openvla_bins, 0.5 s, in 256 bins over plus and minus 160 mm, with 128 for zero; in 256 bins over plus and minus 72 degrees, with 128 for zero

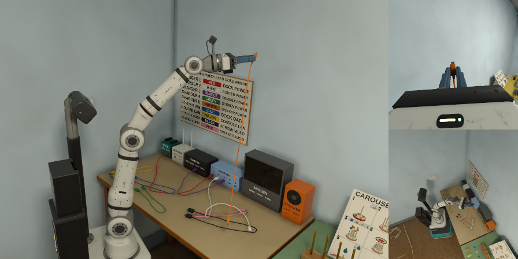R 220 -273 1256, 99 -12 2, 6 35 -94, 13. Base. Camera 970, 3 -93 -36

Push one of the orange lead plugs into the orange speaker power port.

128 128 128 128 128 128 15 128 128 128
